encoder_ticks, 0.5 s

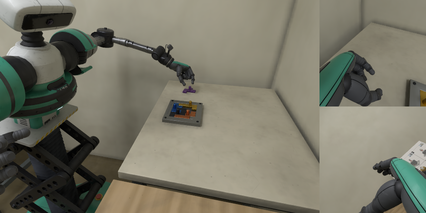R joints -12 16 60 138 -78 36 -148, 383 -406 295, 73 67 16, 57 -72 40, 96, tips 15 -12 123, 21 106 124, 4 106 125, -13 107 122, -28 104 102. L joints 80 97 -79 110 68 -29 81, 545 431 75, 43 -49 -76, -77 -64 -2, 21, tips 15 -22 124, 15 -72 125, 7 -43 73, -10 -41 65, -22 -40 58. Torso joints 205. Base. Camera 640 -580 475, -21 85 -48, 97 24 0
1916,2233,2726,3618,1162,2461,360,96,15,-12,123,21,106,124,4,106,125,-13,107,122,-28,104,102,2953,3157,1145,3304,2821,1718,2964,21,15,-22,124,15,-72,125,7,-43,73,-10,-41,65,-22,-40,58,205,0,0,2048

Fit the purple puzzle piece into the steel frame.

1916,2234,2726,3618,1162,2461,361,96,15,-12,123,21,106,124,4,106,125,-13,107,122,-28,104,102,3000,3191,1080,3287,2696,1674,3129,21,15,-22,124,15,-72,125,7,-43,74,-10,-40,66,-21,-39,59,205,0,0,2048
